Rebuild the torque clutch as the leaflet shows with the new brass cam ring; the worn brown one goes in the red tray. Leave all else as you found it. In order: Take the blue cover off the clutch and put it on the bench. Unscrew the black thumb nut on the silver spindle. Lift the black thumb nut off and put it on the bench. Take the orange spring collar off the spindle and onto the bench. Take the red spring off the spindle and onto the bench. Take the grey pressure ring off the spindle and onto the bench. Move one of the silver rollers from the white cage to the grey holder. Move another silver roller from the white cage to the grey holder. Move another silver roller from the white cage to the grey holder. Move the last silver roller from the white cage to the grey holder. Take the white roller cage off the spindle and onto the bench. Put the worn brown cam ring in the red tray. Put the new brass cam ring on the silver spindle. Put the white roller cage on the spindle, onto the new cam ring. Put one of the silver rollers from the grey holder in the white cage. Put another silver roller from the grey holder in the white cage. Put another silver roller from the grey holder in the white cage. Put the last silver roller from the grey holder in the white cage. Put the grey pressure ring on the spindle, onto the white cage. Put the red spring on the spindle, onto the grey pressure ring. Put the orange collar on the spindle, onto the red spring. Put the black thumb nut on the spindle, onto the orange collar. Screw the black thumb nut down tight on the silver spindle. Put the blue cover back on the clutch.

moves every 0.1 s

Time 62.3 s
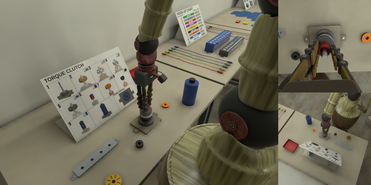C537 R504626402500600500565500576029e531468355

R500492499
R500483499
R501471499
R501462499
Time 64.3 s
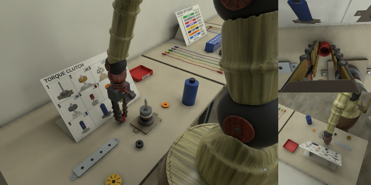C537 R475648405500600500565500576030e508486368

R501502500500500501510
hold
hold
hold
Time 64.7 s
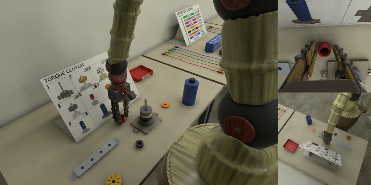C537 R475648405500600500565500576042e508487368

hold
hold
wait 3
R502498500
hold
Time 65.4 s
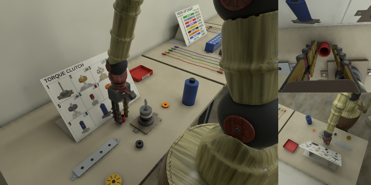C537 R475648405500600500565500576039e508487368

R501499500
hold
hold
R501492500
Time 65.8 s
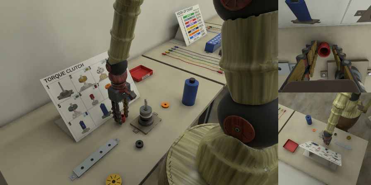C537 R475648405500600500565500576039e508487368

R501483500
R501470500
R503459499500500500535
R507452499
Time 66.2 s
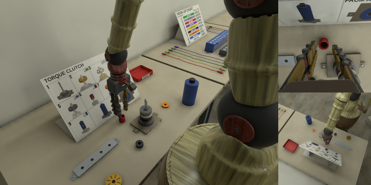C537 R476635405499600501565500576039e513479363

R513450498
R522454497
R530461496
R538473496
